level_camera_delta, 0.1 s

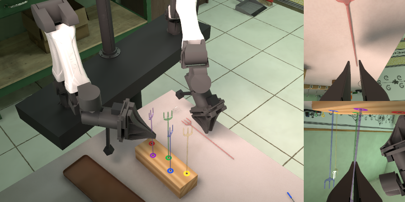R -24 736 675, 98 8 -18, 18 1 98, 2. L 152 831 785, 37 80 -47, 78 1 62, 15. Camera 874, -2 67 74, 100 3 0

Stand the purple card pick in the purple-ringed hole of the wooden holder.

R500500500500500500498 L501502501500500500500
